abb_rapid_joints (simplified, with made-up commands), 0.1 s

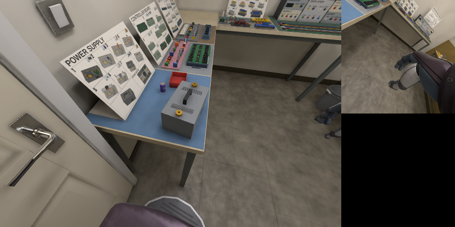R joints 128 68 -116 119 77 -68 53, 479 -252 186, 0 0 -100, 100 0 0, 37, tips 13 14 105, 20 63 105, 5 65 105, -8 34 55, -18 32 50. Torso joints 601. Base. Head 27 50. Camera 119 32 477, 57 29 -77, 45 -89 0
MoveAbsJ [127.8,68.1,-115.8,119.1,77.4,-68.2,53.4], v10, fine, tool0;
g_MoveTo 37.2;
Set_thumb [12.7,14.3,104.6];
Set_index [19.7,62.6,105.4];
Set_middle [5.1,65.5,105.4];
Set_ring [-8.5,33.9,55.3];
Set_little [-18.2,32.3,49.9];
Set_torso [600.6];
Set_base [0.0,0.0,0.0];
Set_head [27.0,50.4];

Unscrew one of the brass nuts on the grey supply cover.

g_MoveTo 33.1;
Set_thumb [12.7,16.8,104.6];
Set_index [19.7,61.5,105.3];
Set_middle [5.2,61.2,105.4];
Set_ring [-8.6,34.0,55.2];
Set_little [-18.0,32.3,49.9];
